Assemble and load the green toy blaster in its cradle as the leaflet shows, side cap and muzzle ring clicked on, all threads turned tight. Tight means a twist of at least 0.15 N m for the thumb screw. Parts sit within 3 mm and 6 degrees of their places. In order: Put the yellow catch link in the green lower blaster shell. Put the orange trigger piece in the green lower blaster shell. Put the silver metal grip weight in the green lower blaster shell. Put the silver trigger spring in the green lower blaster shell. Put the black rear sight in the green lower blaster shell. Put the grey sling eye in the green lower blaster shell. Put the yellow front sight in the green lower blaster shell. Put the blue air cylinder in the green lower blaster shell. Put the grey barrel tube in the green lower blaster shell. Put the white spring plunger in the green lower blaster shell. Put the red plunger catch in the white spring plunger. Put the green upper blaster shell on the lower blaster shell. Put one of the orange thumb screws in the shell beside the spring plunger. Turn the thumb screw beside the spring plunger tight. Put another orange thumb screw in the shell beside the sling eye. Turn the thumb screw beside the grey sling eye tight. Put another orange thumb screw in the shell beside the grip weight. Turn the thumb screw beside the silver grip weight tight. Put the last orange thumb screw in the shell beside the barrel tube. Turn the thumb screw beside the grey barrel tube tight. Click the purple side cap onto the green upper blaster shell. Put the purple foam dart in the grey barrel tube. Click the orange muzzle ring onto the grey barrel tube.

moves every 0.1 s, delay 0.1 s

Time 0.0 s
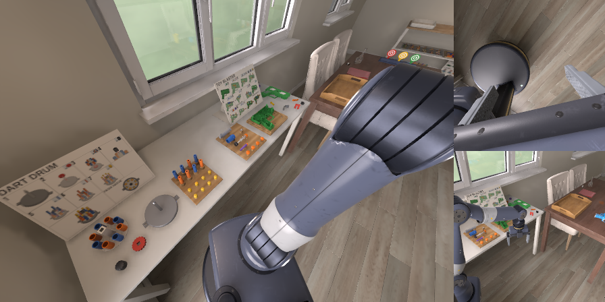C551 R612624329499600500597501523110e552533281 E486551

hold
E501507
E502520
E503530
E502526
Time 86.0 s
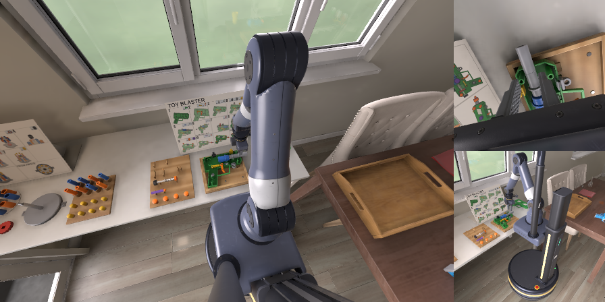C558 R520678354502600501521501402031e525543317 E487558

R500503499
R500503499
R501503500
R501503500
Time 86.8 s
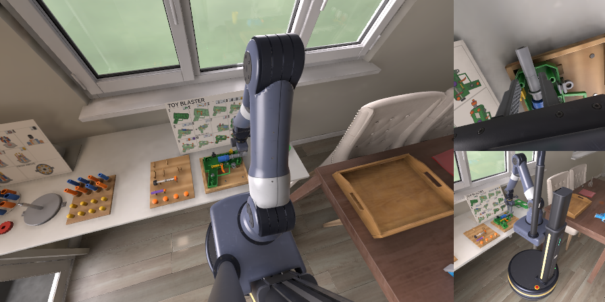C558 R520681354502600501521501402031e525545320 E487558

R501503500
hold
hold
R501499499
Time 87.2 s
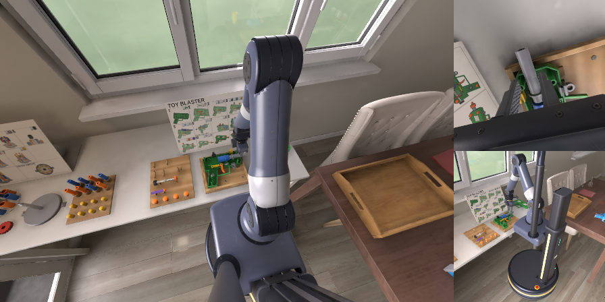C558 R521682354502600501521501402031e525545321 E487558

R501494499
R498490498
R483492493
R466497487
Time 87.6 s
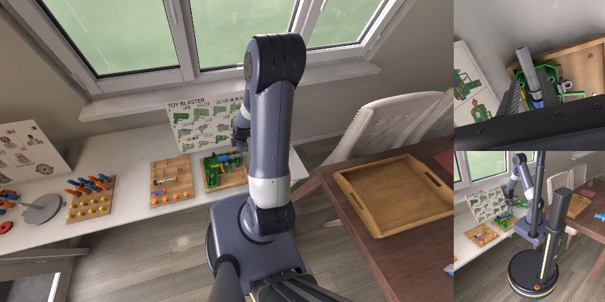C558 R519680353502600502521501402031e525544319 E487558

R454499482
R448499478499499501500
R445499477
R446499478
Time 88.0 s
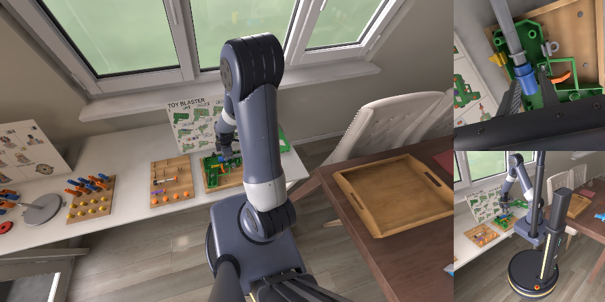C558 R496679344502600501522500402031e511543313 E487558

R446499477
R445499477499500502500
R445499477
R445499478
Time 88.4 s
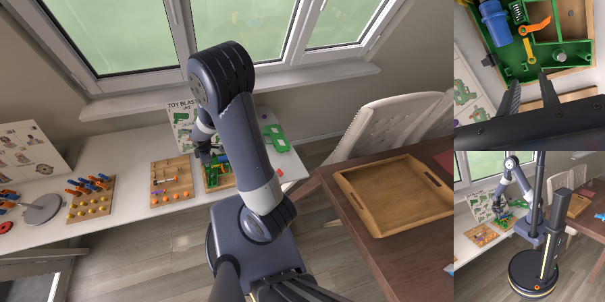C558 R476679336501600500522500403031e501544308 E487558

R446499478499499502500
R446499478
R446499478
R447499478
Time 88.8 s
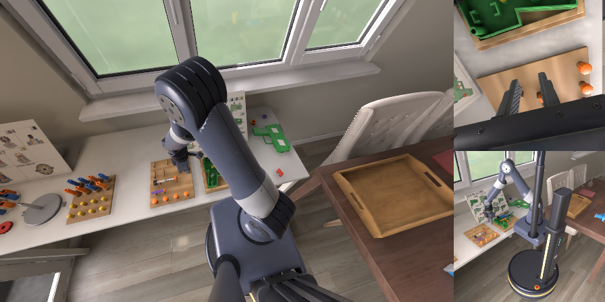C558 R452679326500600500523500403031e489547302 E487558

R451500480
R458503483
R475511490
R491516496499499501500
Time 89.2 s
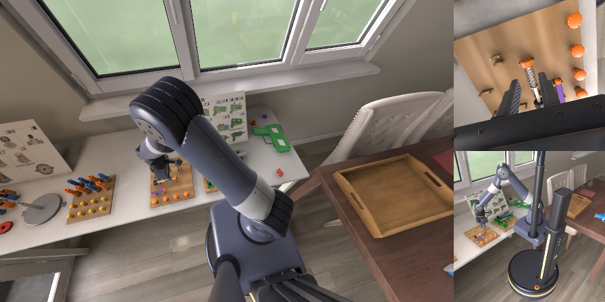C558 R432680319500600500523500403031e479552296 E487558

R500511500
R502503500500500501500
hold
hold
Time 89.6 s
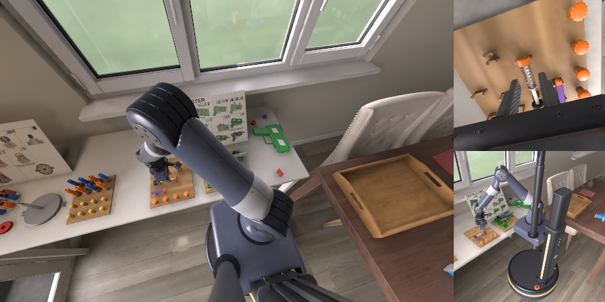C558 R432684318500600499524499403031e475556297 E487558

R501508501
R501516502
R501518502
R501515501
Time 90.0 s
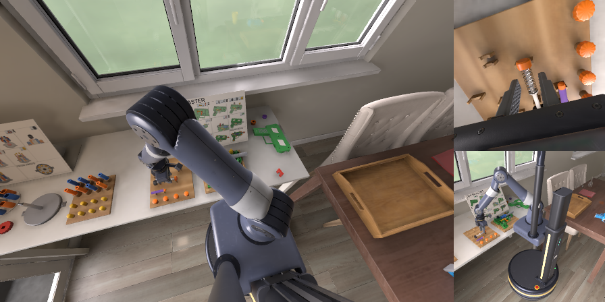C558 R432689319500600499524499403031e474558298 E487558

R501508500
hold
hold
hold
R501498500501499500476
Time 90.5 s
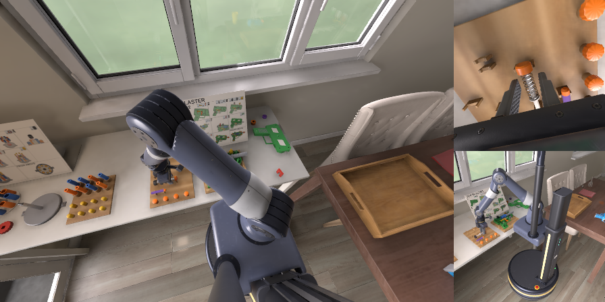C558 R432692319500600499524499403031e471561299 E487558

hold
R501499499500500500500
hold
R501498500
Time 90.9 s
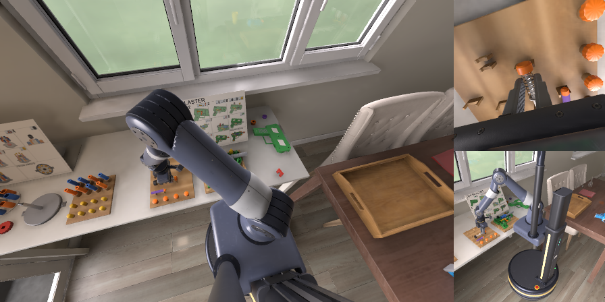C558 R432692319500600500524500403017e472560299 E487558

R501490500
R502479500
R504468501
R510462504
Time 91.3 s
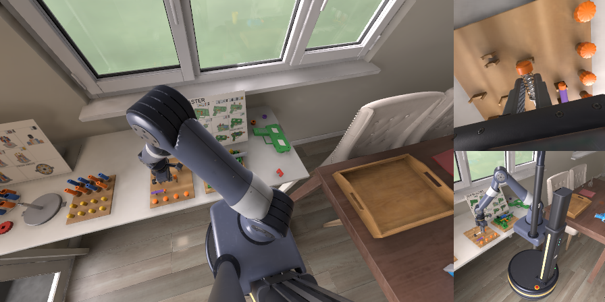C558 R432684319500600500524500403016e476555297 E487558

R527472513
R544488522
R552497526
R552499526499500500500
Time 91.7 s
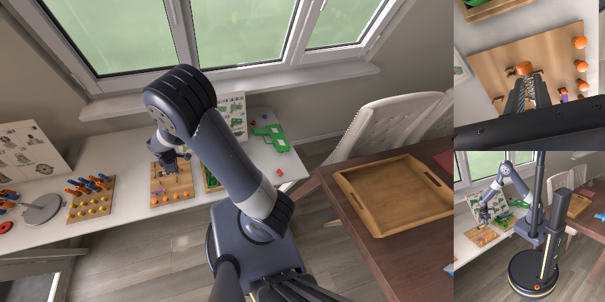C558 R446676326499600500524500403016e485548298 E487558

R552500525
R553500525
R553500525
R551501525
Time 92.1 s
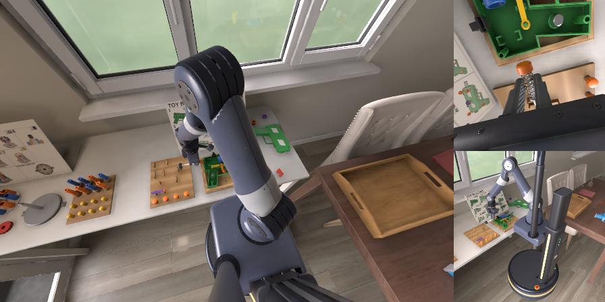C558 R468676337499600498524499403016e496545305 E487558

R540507520
R527512513500500499500
R514516507
R505516502
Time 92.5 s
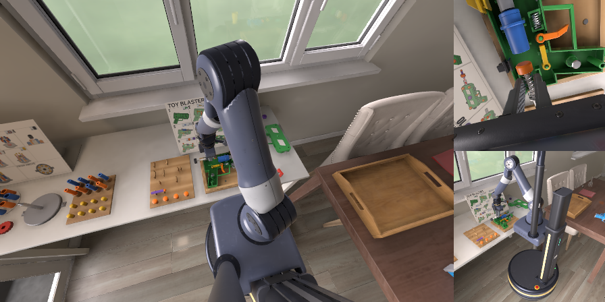C558 R483680344499600498524498403016e504545312 E487558

R501510499
hold
hold
R500499500
R500500500
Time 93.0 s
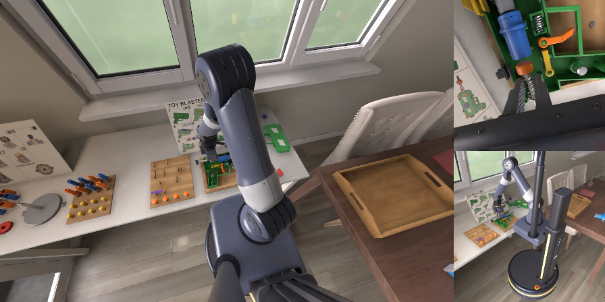C558 R483684344499600498524498403016e503548316 E487558

R501504500
R501508500501500499500
R501509500
R501509500
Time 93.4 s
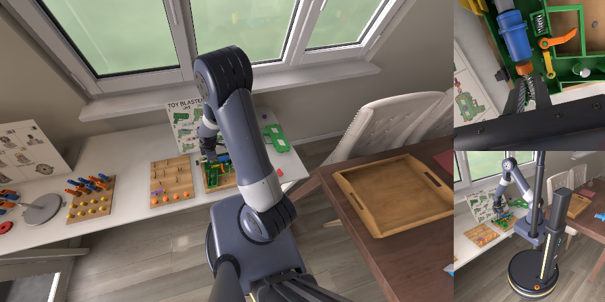C558 R483686344500600499524499403016e502549317 E487558

R501508500
R501506500500500500500
R501503499
R501501499
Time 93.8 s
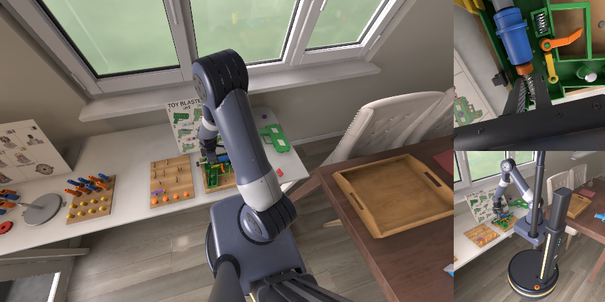C558 R483689344501600499524499403016e500552319 E487558

hold
hold
R507500501
R512500502
R514500503
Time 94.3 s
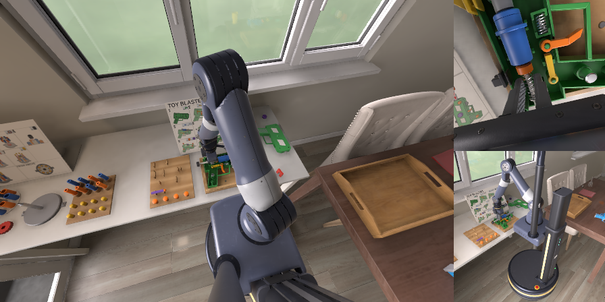C558 R484689345500600499524499403016e501552320 E487558

R513500503
R509500501
hold
hold
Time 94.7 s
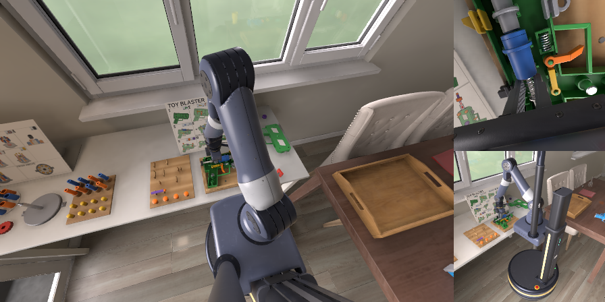C558 R489689346500600499524499403016e504551321 E487558

hold
R501500500500500499510
R501501500500500499505
hold
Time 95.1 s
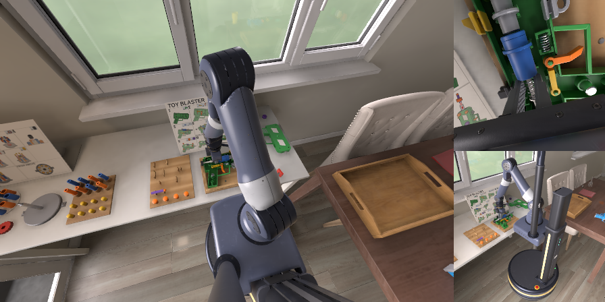C558 R489689346501600499524499403020e504551321 E487558

hold
hold
hold
R501493500
R501486500
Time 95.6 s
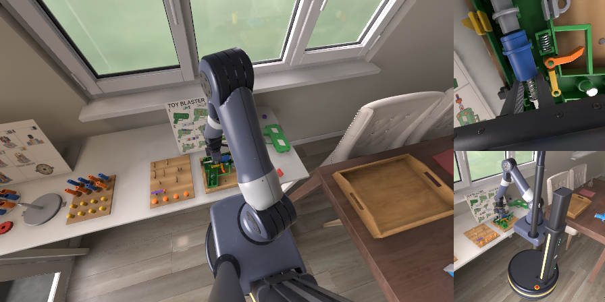C558 R489689346501600499524499403021e504551320 E487558

R501481499
R503479499500497500504
R512483498500484500500
R525488497500471501500
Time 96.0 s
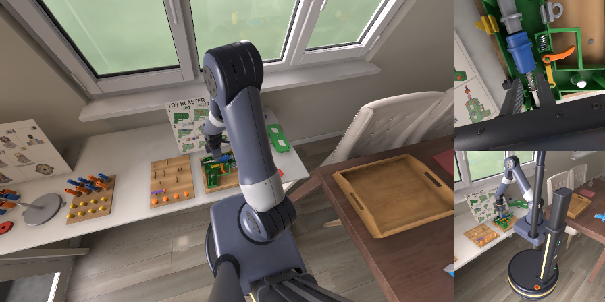C558 R490682346501600499529499404026e506547316 E487558

R542494494500467501500
R555498493500468500500
R562500492500469500500
R564500492500469500500
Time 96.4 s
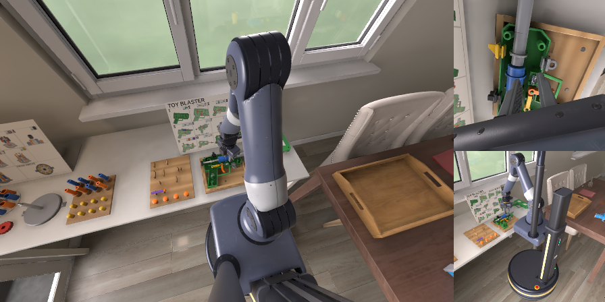C558 R509680343500600499570499428025e517542314 E487558

R563500491500469499500
R563500491500469499500
R564500492500469499500
R564500492501469499500
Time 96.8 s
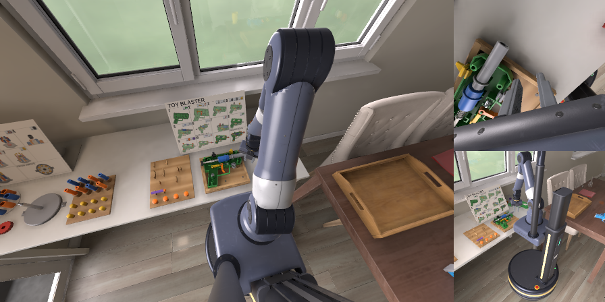C558 R536680340499600499594500467025e533540314 E487558

R564501491500469499500
R563501491500469499500
R557504492500468499500
R546507494500470499500
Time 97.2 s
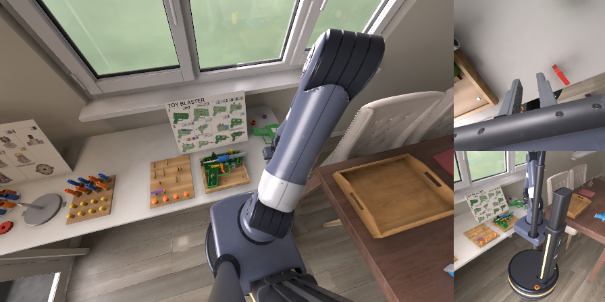C558 R562680336499600500599501513025e551541312 E487558

R527514497500476499500
R511519499500483499500
R501514500500491499500
R500505500500497499500
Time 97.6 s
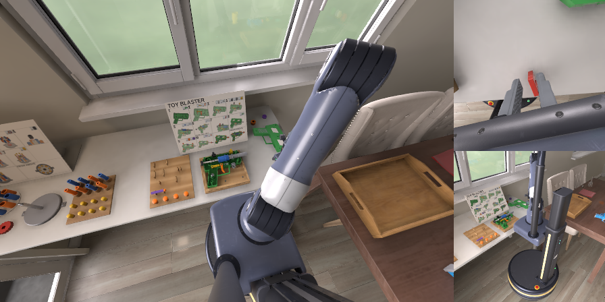C558 R572686335499600500590501544025e561545314 E487558

hold
hold
R505502491500499500500
R509505483500497500500
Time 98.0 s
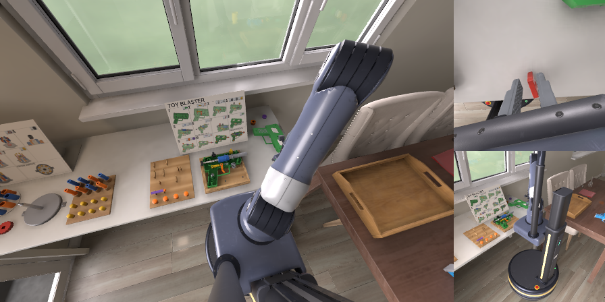C558 R572687334500600500589500545025e561546315 E487558

R507510485
R503513494
R501510498
hold
